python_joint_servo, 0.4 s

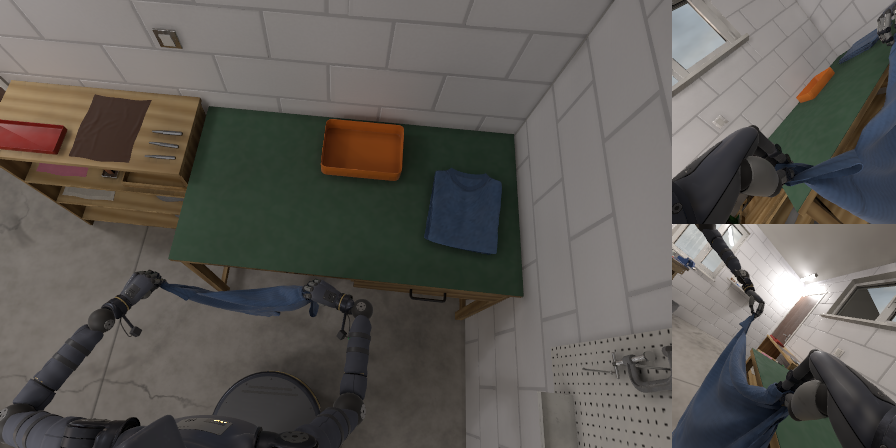R joints 14 23 -5 67 103 -73 -95, 522 -183 913, 22 60 -77, 26 72 64, 0, tips 10 47 122, 21 46 124, 3 52 128, -13 47 122, -27 49 110. L joints -2 62 -22 104 -107 12 156, 519 319 974, 43 -15 -89, -76 47 -45, 0, tips 16 -43 123, 22 -54 127, 4 -47 125, -13 -47 121, -27 -49 110. Torso joints 851. Base. Camera 237 -303 2361, 36 2 -93, 7 -100 0
right.servo_j([0.248, 0.400, -0.094, 1.177, 1.789, -1.268, -1.662])
right.gripper.move(0.000)
right.move_thumb(0.010, 0.047, 0.122)
right.move_index(0.021, 0.046, 0.124)
right.move_middle(0.003, 0.052, 0.128)
right.move_ring(-0.013, 0.047, 0.122)
right.move_little(-0.027, 0.049, 0.110)
left.servo_j([-0.035, 1.085, -0.389, 1.808, -1.866, 0.213, 2.725])
left.gripper.move(0.000)
left.move_thumb(0.016, -0.043, 0.123)
left.move_index(0.022, -0.054, 0.127)
left.move_middle(0.004, -0.047, 0.125)
left.move_ring(-0.013, -0.047, 0.121)
left.move_little(-0.027, -0.049, 0.110)
torso.move(0.851)
base.move(0.000, 0.000, 0.000)

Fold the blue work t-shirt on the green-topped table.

right.servo_j([0.246, 0.400, -0.093, 1.180, 1.789, -1.267, -1.662])
right.move_thumb(0.021, 0.082, 0.098)
right.move_index(0.017, 0.023, 0.111)
right.move_middle(0.006, 0.034, 0.118)
left.servo_j([-0.073, 1.104, -0.383, 1.798, -1.570, 0.105, 2.636])
left.move_thumb(0.022, -0.083, 0.097)
left.move_index(0.018, -0.023, 0.111)
left.move_middle(0.006, -0.034, 0.117)
